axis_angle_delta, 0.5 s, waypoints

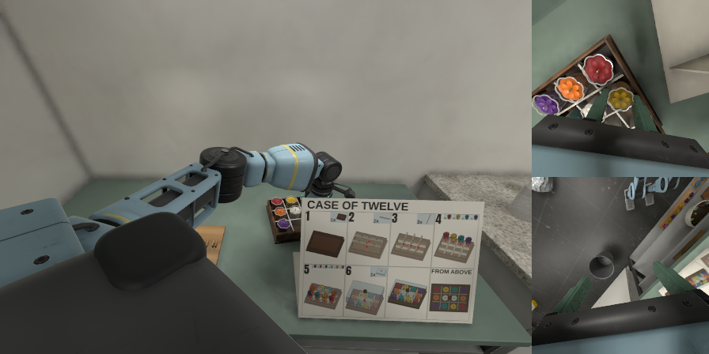R 329 -302 251, -1 1 -100, 0 100 1, 110. L 598 286 59, 1 0 -100, -99 -11 0, 40. Base. Head 42 35. Camera 91 59 600, 61 55 -57, 67 -74 0

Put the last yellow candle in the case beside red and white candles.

right position: 0.1 0.0 -0.1; rotation: 0.02 1.00 0.05 0.1
left position: 0.0 0.0 -0.2; rotation: 0.86 -0.51 -0.07 0.1; gripper: 5.5
